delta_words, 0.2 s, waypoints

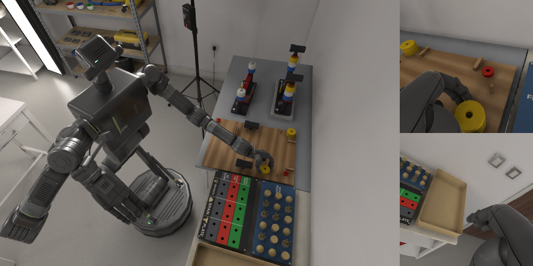R -254 677 273, 0 100 0, 84 0 -54, 96, tips 15 -12 123, 21 106 124, 4 106 125, -13 107 122, -28 104 102. L 285 1095 601, 21 90 -37, -87 0 -49, 47, tips 15 -15 124, 24 -77 125, 6 -77 125, -10 -40 66, -21 -39 59. Base. Camera 1126, -4 79 61, 100 5 0

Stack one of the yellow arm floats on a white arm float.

R right 0 tipaway 0 L right 0 close 9t500495500i500506500m500506500r500500500l500499499 B500500500
